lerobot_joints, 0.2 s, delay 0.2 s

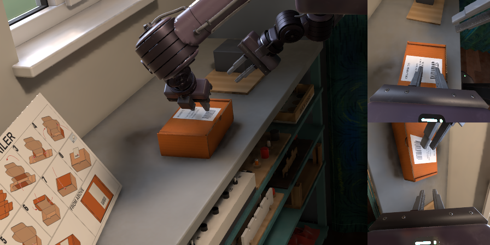R joints 2 50 -69 122 44 -46 -59, 399 -125 134, 76 12 -65, 64 9 76, 20. L joints 51 41 -86 93 -36 -3 44, 447 10 95, 10 -63 -77, -99 -15 0, 30. Torso joints 945. Base. Camera -320 1284 774, 49 -76 -44, -87 -48 -14
{"right_j1.pos": 1.6, "right_j2.pos": 49.6, "right_j3.pos": -69.3, "right_j4.pos": 122.2, "right_j5.pos": 44.2, "right_j6.pos": -45.9, "right_j7.pos": -59.5, "right_grip.pos": 18, "left_j1.pos": 51.0, "left_j2.pos": 40.6, "left_j3.pos": -85.7, "left_j4.pos": 92.8, "left_j5.pos": -36.5, "left_j6.pos": -3.2, "left_j7.pos": 44.4, "left_grip.pos": 27, "t1.pos": 945.5, "forward.pos": 0.0, "left.pos": 0.0, "turn_left.pos": 0.0}

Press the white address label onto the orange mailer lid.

{"right_j1.pos": 1.7, "right_j2.pos": 49.4, "right_j3.pos": -69.3, "right_j4.pos": 121.9, "right_j5.pos": 44.1, "right_j6.pos": -46.0, "right_j7.pos": -59.5, "right_grip.pos": 18, "left_j1.pos": 48.9, "left_j2.pos": 40.0, "left_j3.pos": -86.5, "left_j4.pos": 91.6, "left_j5.pos": -34.4, "left_j6.pos": -3.5, "left_j7.pos": 42.7, "left_grip.pos": 27, "t1.pos": 945.6, "forward.pos": -0.1, "left.pos": 0.1, "turn_left.pos": 0.0}
